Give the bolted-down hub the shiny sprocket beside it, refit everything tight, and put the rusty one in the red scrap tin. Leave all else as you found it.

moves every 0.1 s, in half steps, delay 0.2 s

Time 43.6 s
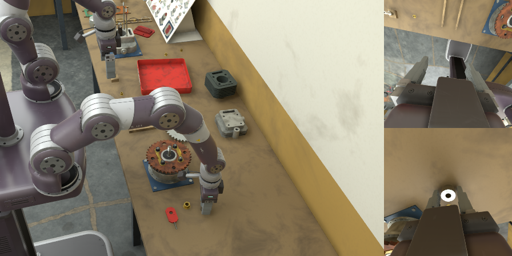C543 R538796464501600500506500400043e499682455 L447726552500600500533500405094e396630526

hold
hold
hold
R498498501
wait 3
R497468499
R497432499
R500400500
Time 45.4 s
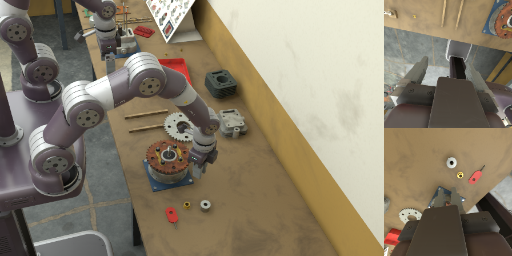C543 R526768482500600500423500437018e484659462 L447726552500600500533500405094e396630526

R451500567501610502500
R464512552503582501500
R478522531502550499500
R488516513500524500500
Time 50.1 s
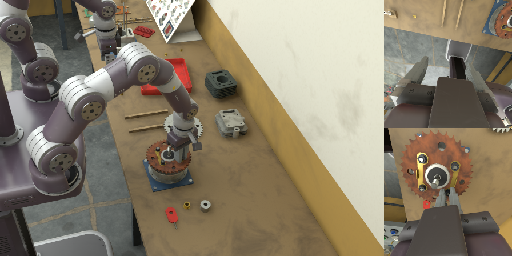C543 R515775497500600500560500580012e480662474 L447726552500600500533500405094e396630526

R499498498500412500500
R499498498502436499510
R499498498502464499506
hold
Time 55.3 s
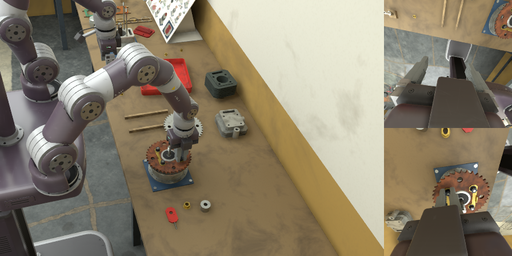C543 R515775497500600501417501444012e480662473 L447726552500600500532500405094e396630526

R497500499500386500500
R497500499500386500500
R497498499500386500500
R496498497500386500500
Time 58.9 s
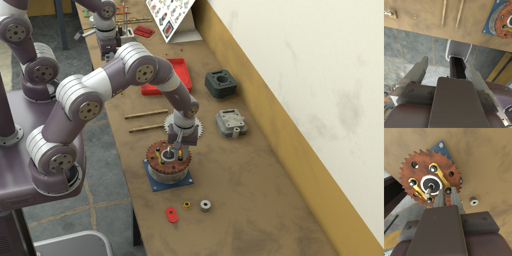C543 R515773497500600501593500464018e479662472 L447726552500600500533500405094e396630526

R497498499500612500500
R499498498500612500500
R499498498500612500500
R497498499500612500500
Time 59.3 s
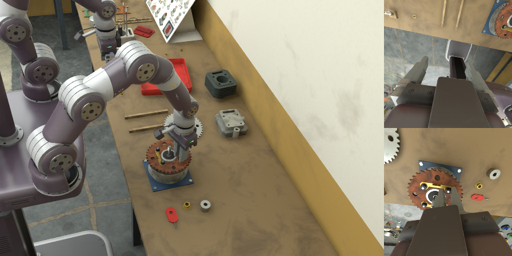C543 R515773497500600501544501410018e480661473 L447726552500600500533500405094e396630526

R497498499500614500500
R499500498500612500500
R499498498500612500500
R497498499500614500500
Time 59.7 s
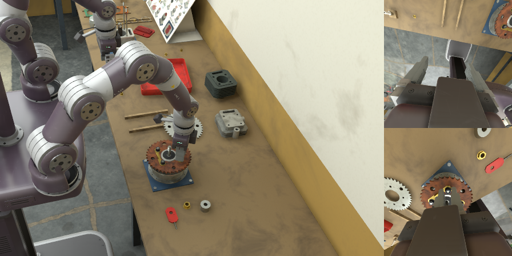C543 R515773497500600501461501408018e480661473 L447726552500600500533500405094e396630526

R497498499500612500500
R499498498500612500500
R499498498500612500500
R497498499500610500500
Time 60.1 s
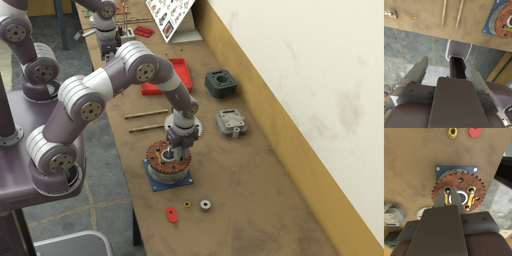C543 R515773497500600501405500469018e480661473 L447726552500600500533500405094e396630526

R497498499500592500500
R499500498500570500500
R499506498500540500500
R499510498
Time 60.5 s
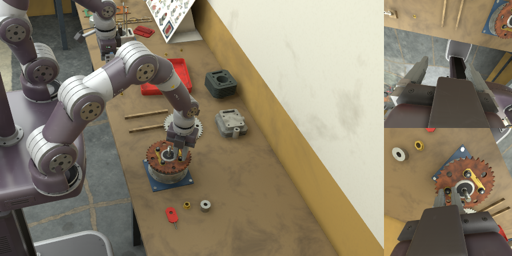C543 R515773497500600501407500538018e480661473 L447726552500600500533500405094e396630526

R499508498
hold
hold
R497498499
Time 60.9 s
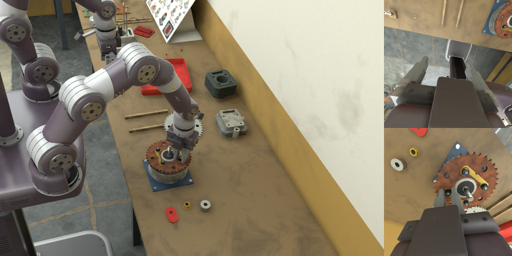C543 R515775497500600501410499543018e480662473 L447726552500600500533500405094e396630526

R497498499500500500482
hold
hold
hold
R497498499500496500500
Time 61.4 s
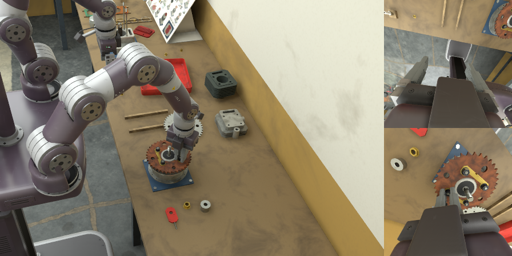C543 R515775497500600501410500543012e480662473 L447726552500600500533500405094e396630526

R497498499500472500500
R497498499500444500500
R497498499502418499500
R497498499502398499500
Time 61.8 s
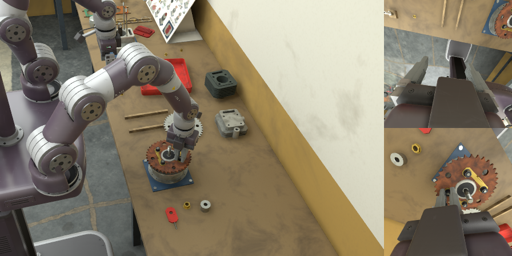C543 R515775497500600501401500514012e480662473 L447726552500600500532500405094e396630526

R497498499502388499500
R497498499500386500500
R497498499500386500500
R497498499500386500500
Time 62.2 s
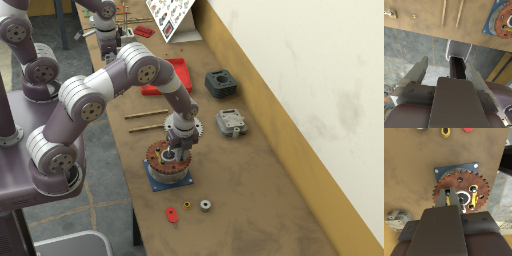C543 R515775497500600501417501444012e480662473 L447726552500600500533500405094e396630526

R497498499502386499500
R497498499502386499500
R497498499500386500500
R497498499500386500500
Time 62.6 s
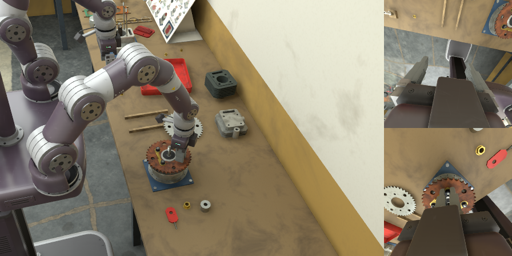C543 R515775497500600501489501401012e480662473 L447726552500600500533500405094e396630526

R496498497500386500500
R496498497500386500500
R496498497500386500500
R496498497500386500500
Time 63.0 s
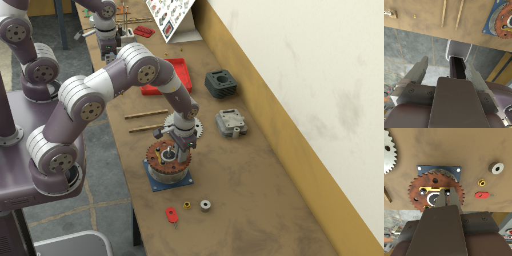C543 R515775498500600501569501427012e480662473 L447726552500600500533500405094e396630526

R496498497500386500500
R496498497500386500500
R496498497500386500500
R496498497502386499500
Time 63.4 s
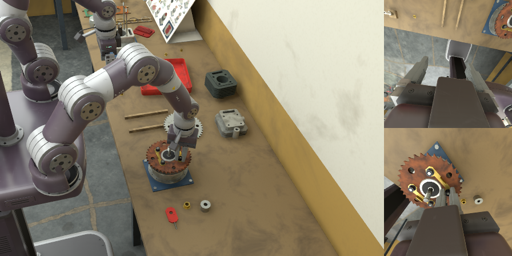C543 R515774498500600500599500516012e480662473 L447726552500600500533500405094e396630526

R496498497502388499500
R496498497500392500500
R496498497500410500500
R497498499500434500510
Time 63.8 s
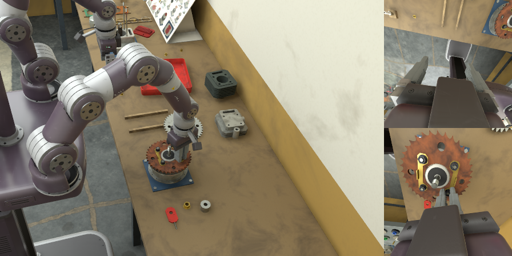C543 R515774498500600500562500579012e480662473 L447726552500600500533500405094e396630526

R497498499500466500506
hold
R499498498
R499498498500500500500
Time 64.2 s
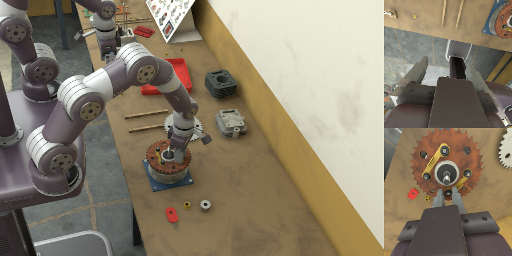C543 R515774497500600500535500594022e480662473 L447726552500600500532500405094e396630526

hold
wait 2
R499496498
R499490498
R499486498500504500500
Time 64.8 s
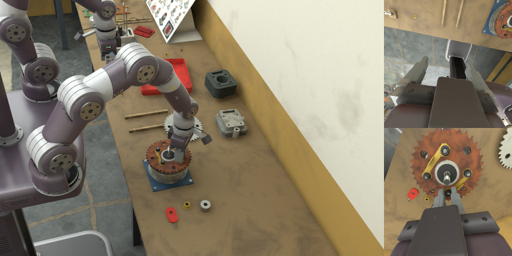C543 R515774497500600500535500594018e480662473 L447726552500600500533500405094e396630526

R497490499500526500500
R497496499500552500500
R497498499500580500500
R499498498500598500500
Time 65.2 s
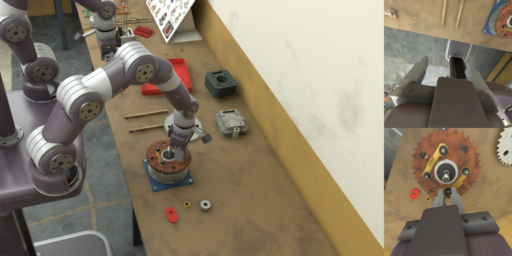C543 R515772497500600500548500588018e479661473 L447726552500600500533500405094e396630526

R499498498500606500500
R499498498500610500500
R497498499498610501500
R497498499498608501500
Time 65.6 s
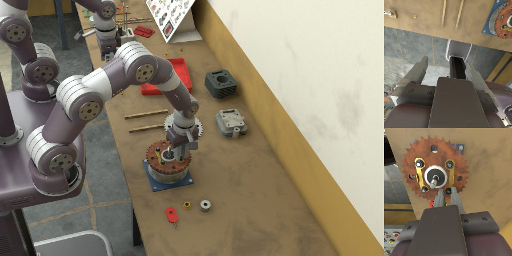C543 R515772497500600501598500522018e479661472 L447726552500600500533500405094e396630526

R497498499500608500500
R499498498500608500500
R499498498500610500500
R499500498500610500500
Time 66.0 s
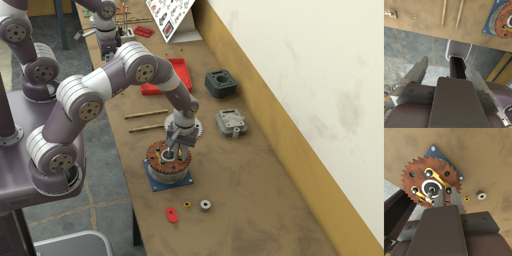C543 R515772497500600501588501452018e479661472 L447726552500600500533500405094e396630526

R497500499500608500500
R497498499500608500500
R499498498500608500500
R499498498500608500500
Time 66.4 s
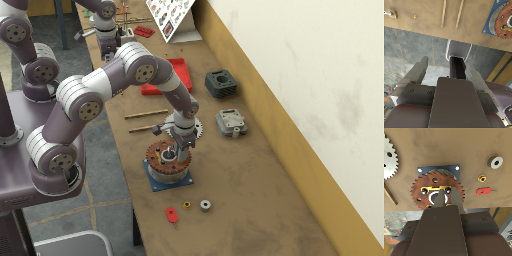C543 R515773497500600501524501403018e479661472 L447726552500600500533500405094e396630526

R497498499500610500500
R497498499500610500500
R499498498500608500500
R499498498500604500500e506496504 Le500500500
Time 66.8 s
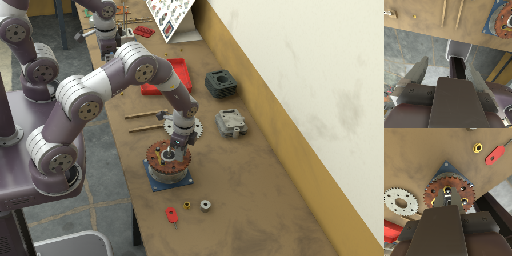C543 R515772497500600501444501417018e479661472 L447726552500600500533500405094e396630526

R499498498500588500500
R497500499500564500500
R498506501500534500500
R497510499500512500500
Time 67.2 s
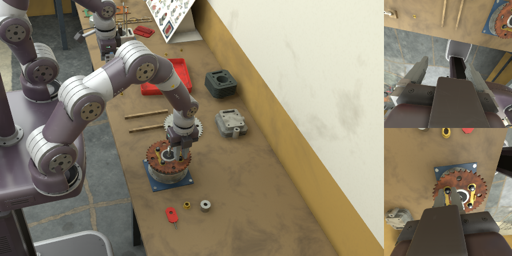C543 R515773497500600501403500474018e480660473 L447726552500600500533500405094e396630526

R499508498
R499502498
hold
hold
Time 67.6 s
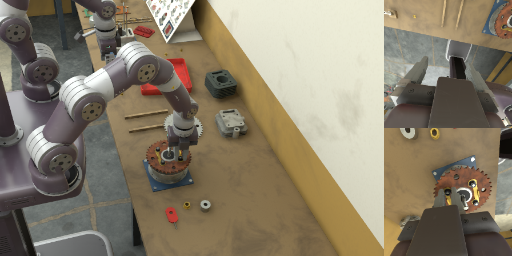C543 R515774498500600501401500484018e480662473 L447726552500600500533500405094e396630526

hold
R497498499500500500482
hold
hold
hold
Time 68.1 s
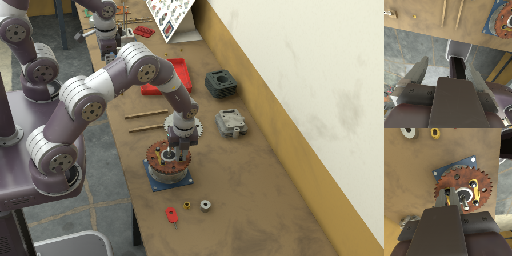C543 R515774498500600501401500484012e480662473 L447726552500600500533500405094e396630526

R496498497500496500500
R496498497500474500500
R496498497500448500500
R496498497500422500500
R496498497500400500500
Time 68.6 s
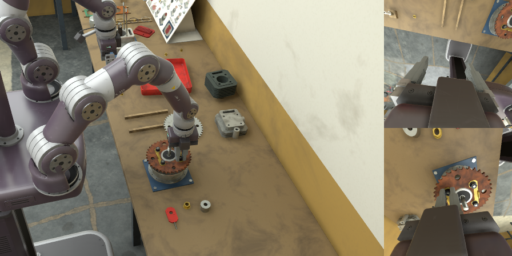C543 R515774498500600501406501465012e480662473 L447726552500600500533500405094e396630526

R496496497500392500500
R497496499500390500500
R497496499500388500500
R497496499500390500500
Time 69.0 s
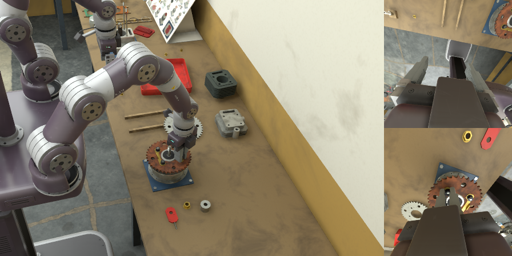C543 R515774498500600501449501414012e480662473 L447726552500600500533500405094e396630526

R497496499500392500500
R497496499500390500500
R497496499500390500500
R497494499500392500500
